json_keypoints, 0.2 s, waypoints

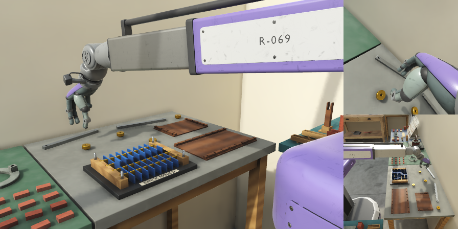R 827 247 75, 0 -1 -100, 96 28 0, 47, tips 15 15 122, 23 78 123, 6 75 123, -9 32 78, -19 33 70. Base. Camera -57 438 337, 83 -49 -27, -51 -86 -1
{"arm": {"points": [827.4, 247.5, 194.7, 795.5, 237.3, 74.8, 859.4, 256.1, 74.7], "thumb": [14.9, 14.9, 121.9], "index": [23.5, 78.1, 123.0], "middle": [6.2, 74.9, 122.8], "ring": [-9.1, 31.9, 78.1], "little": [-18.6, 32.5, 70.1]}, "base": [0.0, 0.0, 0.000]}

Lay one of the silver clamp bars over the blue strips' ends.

{"arm": {"points": [863.3, 252.8, 193.5, 837.5, 244.0, 73.4, 889.7, 261.6, 73.6], "thumb": [14.9, 20.9, 121.9], "index": [23.5, 70.4, 123.0], "middle": [6.2, 70.8, 122.8], "ring": [-9.2, 31.8, 77.9], "little": [-18.1, 32.8, 70.5]}, "base": [-0.1, -0.1, 0.000]}
